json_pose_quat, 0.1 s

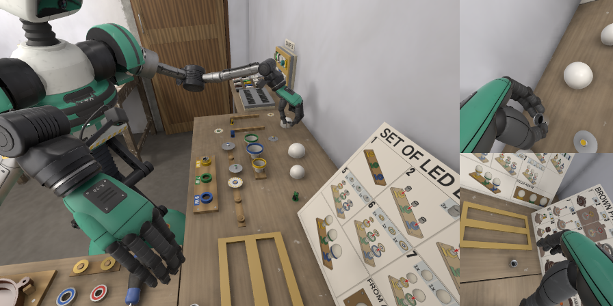R 573 -240 981, 0 0 -100, 100 0 0, 96, tips 15 -12 123, 21 106 124, 4 106 125, -13 107 122, -28 104 102. L 624 437 873, 0 0 -100, -100 5 0, 15, tips 16 -31 124, 23 -61 124, 6 -62 126, -9 -40 59, -21 -40 54. Base. Camera 797 -351 1297, -40 71 -58, 89 46 -6
{"right": {"position": [0.573, -0.240, 0.981], "rotation": [0.000, -0.707, -0.707, 0.000], "gripper": 0.096, "thumb": [0.015, -0.012, 0.123], "index": [0.021, 0.106, 0.124], "middle": [0.004, 0.106, 0.125], "ring": [-0.013, 0.107, 0.122], "little": [-0.028, 0.104, 0.102]}, "left": {"position": [0.624, 0.437, 0.873], "rotation": [0.002, -0.691, 0.723, 0.001], "gripper": 0.015, "thumb": [0.016, -0.031, 0.124], "index": [0.023, -0.061, 0.124], "middle": [0.006, -0.062, 0.126], "ring": [-0.009, -0.040, 0.059], "little": [-0.021, -0.040, 0.054]}, "base": [0.000, 0.000, 0.000]}

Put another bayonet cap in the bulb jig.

{"right": {"position": [0.572, -0.240, 0.981]}, "left": {"position": [0.601, 0.387, 0.890], "rotation": [0.000, -0.663, 0.749, 0.000], "gripper": 0.000, "thumb": [0.016, -0.043, 0.120], "index": [0.023, -0.056, 0.123], "middle": [0.006, -0.053, 0.122], "ring": [-0.010, -0.041, 0.057], "little": [-0.021, -0.040, 0.052]}}
